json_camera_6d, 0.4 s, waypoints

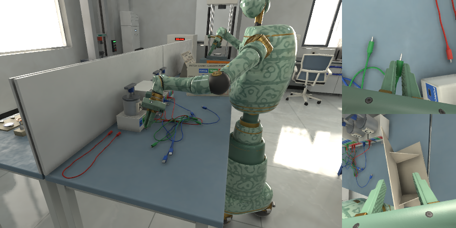R 331 -518 1657, -51 86 -9, 0 10 99, 50. L -113 49 945, -30 95 -1, -81 -25 53, 12. Base. Camera 499, 1 -92 -40
{"right": {"position": [0.331, -0.518, 1.657], "rotation": [-0.861, -0.505, 0.056, 0.004, 0.103, 0.995], "gripper": 0.050}, "left": {"position": [-0.113, 0.049, 0.945], "rotation": [-0.501, -0.162, -0.850, -0.812, -0.252, 0.526], "gripper": 0.012}, "base": [0.000, 0.000, 0.000]}

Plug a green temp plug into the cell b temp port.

{"right": {"position": [0.331, -0.518, 1.658], "rotation": [-0.861, -0.505, 0.056, 0.004, 0.103, 0.995], "gripper": 0.050}, "left": {"position": [-0.066, -0.042, 1.047], "rotation": [-0.732, -0.264, -0.628, -0.532, -0.354, 0.769], "gripper": 0.000}, "base": [0.000, 0.000, 0.000]}
